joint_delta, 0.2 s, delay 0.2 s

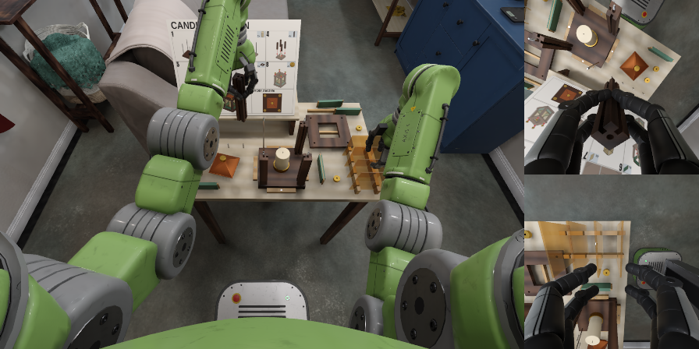R joints 20 -10 88 35 118 150 -83, 495 -347 984, 0 0 -100, -100 -1 0, 40, tips 19 -28 147, 18 28 147, -18 28 147, -18 -28 147. L joints -14 44 51 24 108 161 58, 638 62 1104, 2 0 -100, -44 90 -1, 0, tips 19 7 146, 18 -7 146, -18 -8 146, -18 7 145. Torso joints 727. Base. Camera 101 -1 1556, 50 0 -87, 0 -100 0

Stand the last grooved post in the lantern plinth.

R500500490511499502499499i500500500m500500500r500500500 L433578473444504492756500t499488494i500518491m500517492r500483491 T503 B500500500
